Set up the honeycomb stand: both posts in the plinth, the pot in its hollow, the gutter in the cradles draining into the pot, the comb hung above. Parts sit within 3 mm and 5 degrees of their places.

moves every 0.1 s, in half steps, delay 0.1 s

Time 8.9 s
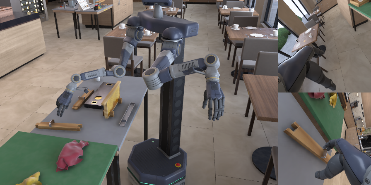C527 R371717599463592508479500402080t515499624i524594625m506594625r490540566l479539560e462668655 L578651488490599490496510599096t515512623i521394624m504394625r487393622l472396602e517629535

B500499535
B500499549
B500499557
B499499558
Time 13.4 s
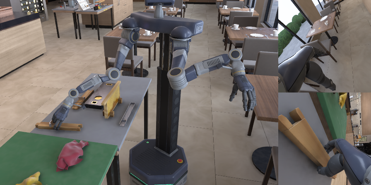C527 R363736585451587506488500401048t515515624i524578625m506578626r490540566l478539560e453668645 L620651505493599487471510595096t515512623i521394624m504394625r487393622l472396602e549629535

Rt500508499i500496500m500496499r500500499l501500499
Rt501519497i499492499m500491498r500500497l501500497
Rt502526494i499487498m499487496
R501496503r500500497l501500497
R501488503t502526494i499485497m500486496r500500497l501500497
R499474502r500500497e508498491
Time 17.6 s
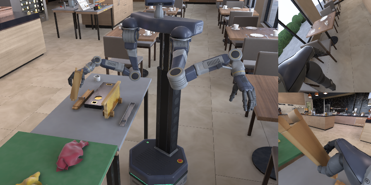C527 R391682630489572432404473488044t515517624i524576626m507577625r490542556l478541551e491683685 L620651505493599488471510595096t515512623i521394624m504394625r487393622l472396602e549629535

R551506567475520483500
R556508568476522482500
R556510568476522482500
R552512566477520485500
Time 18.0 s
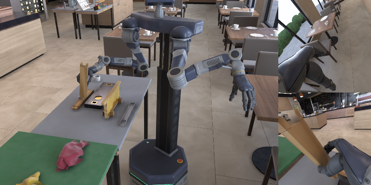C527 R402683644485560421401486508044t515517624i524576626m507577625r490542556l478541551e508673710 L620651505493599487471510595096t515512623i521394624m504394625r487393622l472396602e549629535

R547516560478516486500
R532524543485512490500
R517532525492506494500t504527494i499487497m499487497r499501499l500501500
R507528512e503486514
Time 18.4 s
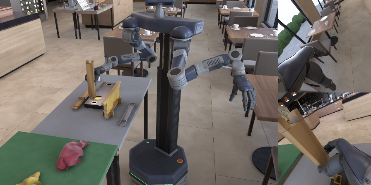C527 R412686656479549415403498523044t515517624i524576626m507577625r490542556l478541551e522660719 L620651505493599487471510595096t515512623i521394624m504394625r487393622l472396602e549629535

R502520504e497496508
R501510503e499500502
hold
hold
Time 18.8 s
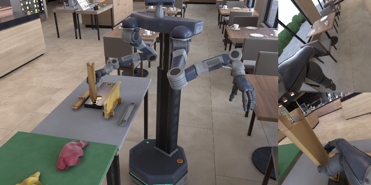C527 R413691657479548415403500523044t516517624i524576625m506576625r489543556l478542551e522659720 L620651505493599488471510595096t515512623i521394624m504394625r487393622l472396602e549629535

hold
R502500501501502498500
R500502500
R500504500503502499500
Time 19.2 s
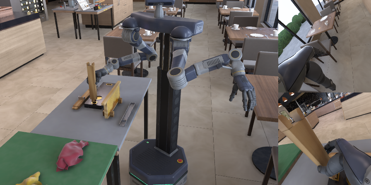C527 R413691657479548415403500524044t516517624i524576625m506576625r489543556l478542551e522659720 L620651505493599487471510595096t515512623i521394624m504394625r487393622l472396602e549629535

R502506501
R502506501
R501508503501500498500
R501508503
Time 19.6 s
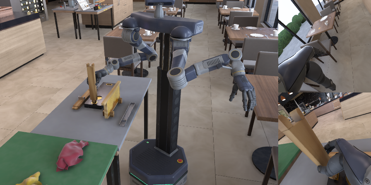C527 R413693657478550416403500525044t516517624i524576625m506576625r489543556l478542551e522659720 L620651505493599487471510595096t515512623i521394624m504394625r487393622l472396602e549629535

R501510503
R501510503
R501510503
R501508503
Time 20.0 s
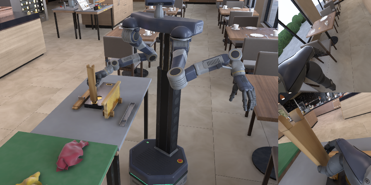C527 R413695657479550416403500525044t515517624i524576625m506576625r489543556l478542551e522659720 L620651505493599487471510595096t515512623i521394624m504394625r487393622l472396602e549629535

R501508503
R501510503
R501510503
R502508501
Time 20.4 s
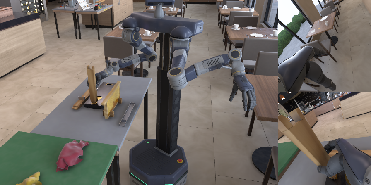C527 R413697657479550416403500525044t515517624i524576625m506576625r489543556l478542551e521660720 L620651505493599487471510595096t515512623i521394624m504394625r487393622l472396602e549629535

R502508501
R501508503
R501508503
R501508503
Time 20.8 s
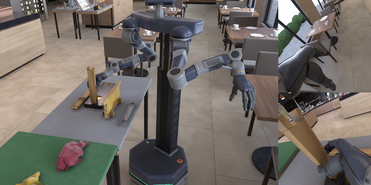C527 R413699657479550416403500525044t516517624i524576625m506576625r489543556l478542551e521660719 L620651505493599487471510595096t515512623i521394624m504394625r487393622l472396602e549629535

Rt501527494
hold
hold
R499500502500500500500
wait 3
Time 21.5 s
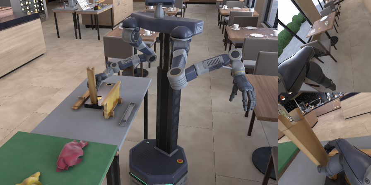C527 R413699657479550416403500525044t516517625i524576625m506576625r489543556l478542551e521660719 L620651505493599488471510595096t515512623i521394624m504394625r487393622l472396602e549629535

R501500503
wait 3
Rt501520496i500490499m500491498
Rt500507499i500497499m500497499
Rt500499500i500501500m500501500
R499500502t500498500i499502500m500502500
Rt500497500i500503500m500503500
Rt500496500i500504500m500504500
Rt500491500i500508500m500507500r500498504l501498503
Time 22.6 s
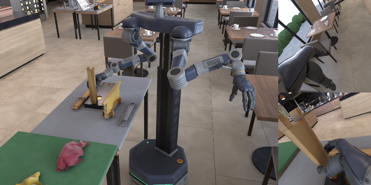C527 R413699657479550416403500525051t516514625i524580625m506580625r489543556l478542551e521660719 L620651505493599487471510595096t515512623i521394624m504394625r487393622l472396602e549629535

Rt499493500i500506500m500506500r500499504l500499503
Rt499496500r501498507l501498505
Rl500499503
R501500503r500500504
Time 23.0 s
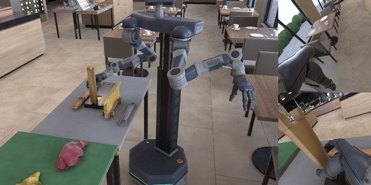C527 R413699657479550416403500525065t515507625i524586625m506586625r490541562l478540556e521660719 L620651505493599487471510595096t515512623i521394624m504394625r487393622l472396602e549629535

R503502509t500501500r500500502l500500502
R507504522r500500502
R509500537
R510494547r500500501l501500502
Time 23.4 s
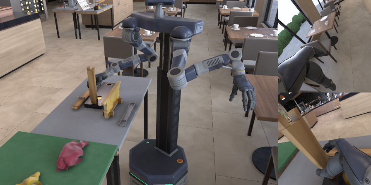C527 R414700660479550416403500525064t515507625i524586625m506586625r490540565l478539558e522660718 L620651505493599487471510595096t515512623i521394624m504394625r487393622l472396602e549629535

R499488552503498502500
R483482556507496504500
R458480556511492509500e468512515
R435480555516490515500e446522520
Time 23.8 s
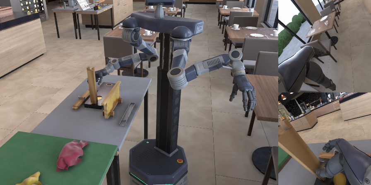C527 R412697672479553418403496523064t515507625i524586625m506586625r490540566l479539559e524659718 L620651505493599488471510595096t515512623i521394624m504394625r487393622l472396602e549629535

R424484553521490519500e436526520
R425492549524490518500e434522521
R433508540527494513500
R442524526529500507500
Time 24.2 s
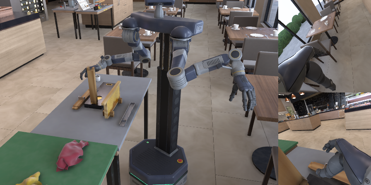C527 R395695683478563426403481512064t515507625i524586625m506586625r490540566l479539560e511664723 L620651505493599488471510595096t515512623i521394624m504394625r487393622l472396602e549629535

R455542511529508500500
R468558498527514492500
R478566486522516485500
R486570481515518481500
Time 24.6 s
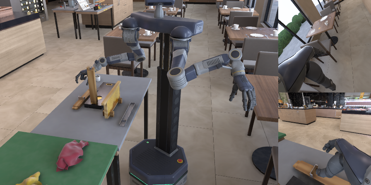C527 R386706684477578442403482513064t515507625i524586625m506586625r490540566l479539560e500663728 L620651505493599487471510595096t515512623i521394624m504394625r487393622l472396602e549629535

R495570485513518477500
R505564489511514476500
R509546497508508481500
R511526502503502488500
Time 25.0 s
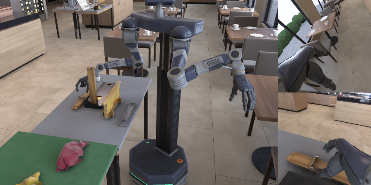C527 R385721681485586450403496523064t515507625i524586625m506586625r490540566l479539560e495671719 L620651505493599488471510595096t515512623i521394624m504394625r487393622l472396602e549629535

R508512503502500494500
R503504502
hold
hold
R500510500i500499500m500499500
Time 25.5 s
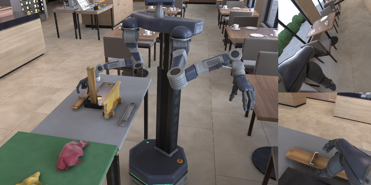C527 R387723681488587452403500524064t515507625i524586625m506586625r490540566l479539560e495672717 L620651505493599487471510595096t515512623i521394624m504394625r487393622l472396602e549629535

R500522500
R499534497500498500500
R499542497
R500540500
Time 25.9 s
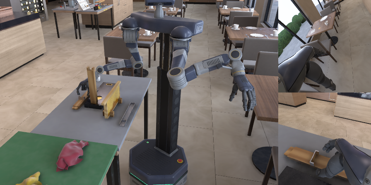C527 R386728681489587452403500523063t515507625i524586625m506586625r490540566l479539560e494673717 L620651505493599487471510595096t515512623i521394624m504394625r487393622l472396602e549629535

R500532500
R502522501
R501514503
R501508503
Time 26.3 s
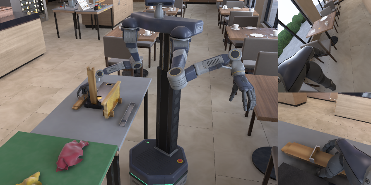C527 R386735681489587452403500523063t515507625i524586625m506585625r490540566l479539560e492673716 L620651505493599487471510595096t515512623i521394624m504394625r487393622l472396602e549629535

hold
hold
Rt500503500i500496500m500496500
Rt500504500i500495500m500495500
Rt500504500i500495500m500495500
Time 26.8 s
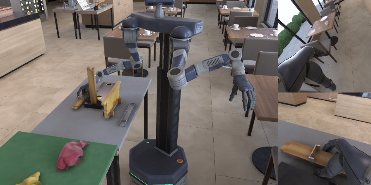C527 R386736681489587452403500523062t515508625i524585625m506585625r490540566l479539560e492674716 L620651505493599487471510595096t515512623i521394624m504394625r487393622l472396602e549629535

Rt500504500i500495500m500495500
Rt500504500i500495500m500495500
Rt500504500i500495500m500495500
Rt500504500i500501500m500500499
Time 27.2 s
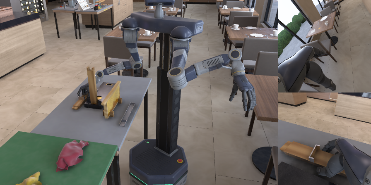C527 R386736681489587452403500523051t515513625i524578625m506579625r490540566l479539560e492674716 L620651505493599487471510595096t515512623i521394624m504394625r487393622l472396602e549629535

Rt499500500i500499500m500499500
Rt500509499i499495499m500495499r500500499l500500499
Rt501519497i499489499m500490498r500500497l500500497
R500498500t502526494i499487498m499487496
R502488501r500500497l501500497
R501474503t502527494i499486497m499486496r500500497l501501498
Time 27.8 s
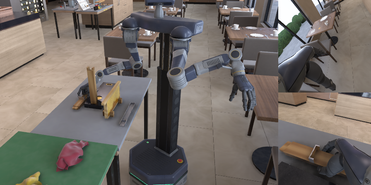C527 R386736681489587452403500523045t515516624i524576625m506576625r490540563l479539557e492674716 L620651505493599487471510595096t515512623i521394624m504394625r487393622l472396602e549629535

R501456503l501501498
R501444503r500500497l500500498
R501452503
R501468503t503527494r500501497l500500498
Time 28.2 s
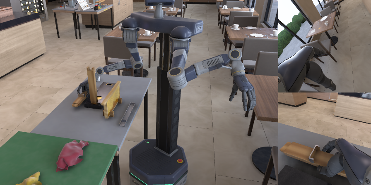C527 R386728681489587452403500523044t515516624i524575625m506575625r490540560l479540554e494673716 L620651505493599487471510595096t515512623i521394624m504394625r487393622l472396602e549629535

R500484500
hold
Rr499501498l500501499
hold
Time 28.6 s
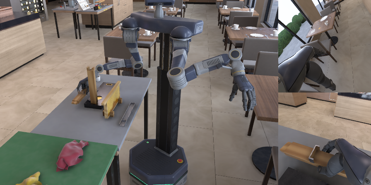C527 R386724681489587452403500523044t515516624i524575625m506575625r490541557l479540552e494673716 L620651505493599487471510595096t515512623i521394624m504394625r487393622l472396602e549629535

hold
hold
R500488514503500502500
R500478529508500506500
R502464547517500507500
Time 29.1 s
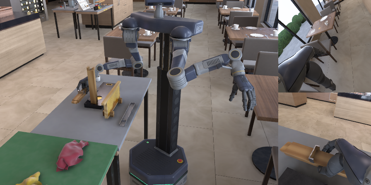C527 R386722683488588454403498523044t515516624i524575625m506575625r490542556l478541552e494673717 L620651505493599487471510595096t515512623i521394624m504394625r487393622l472396602e549629535

R507452562523502508500
R516446570529504507500
R524444569533504505500
R532444564534502503500
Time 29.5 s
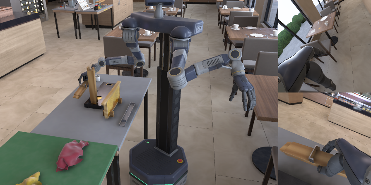C527 R388712697482594472403489524044t515516624i524575625m506575625r490542556l478541552e499670719 L620651505493599487471510595096t515512623i521394624m504394625r487393622l472396602e549629535

R538448559535504501500
R543450555534504499500e535480509
R545452551535504497500e532478509
R546456547535506497500e530482505
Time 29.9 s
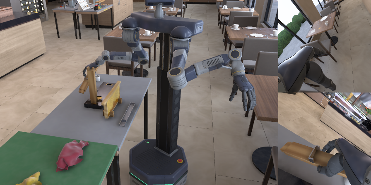C527 R397701710481598498404482522044t515516624i524575625m506575625r490542556l478541552e507666721 L620651505493599487471510595096t515512623i521394624m504394625r487393622l472396602e549629535

R547458541535506494500
R545460537533506493500
R545462534533506493500
R542464530534506492500
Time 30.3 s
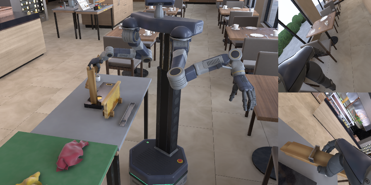C527 R407692720485596525405479522044t516516625i524575625m506575625r490542556l478541552e514663722 L620651505493599487471510595096t515512623i521394624m504394625r487393622l472396602e549629535

R541468529534508492500
R538472525533508490500
R535474523531508489500
R531478523532508488500e494492513
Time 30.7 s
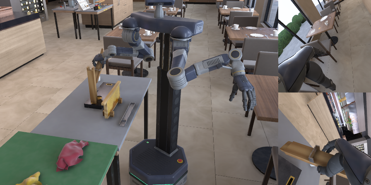C527 R416684727493586550404480522044t516516625i524575625m506575625r490542556l478541552e517660722 L620651505493599487471510595096t515512623i521394624m504394625r487393622l472396602e549629535

R529484521532506485500e489492517
R527490520530506484500e485498512
R525496517528508483500e482502510
R526504515526506479500e481500511
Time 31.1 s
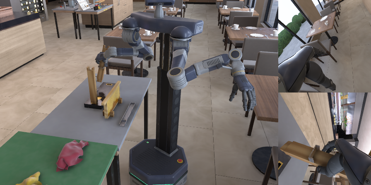C527 R423681732505572569404485522044t516516625i524575625m506575625r490542556l478541552e516659725 L620651505493599487471510595096t515512623i521394624m504394625r487393622l472396602e549629535

R528510512525504476500t500527494r500501499l500501499
R530514505524504478500
R526518500519502482500
R519526500513502487500
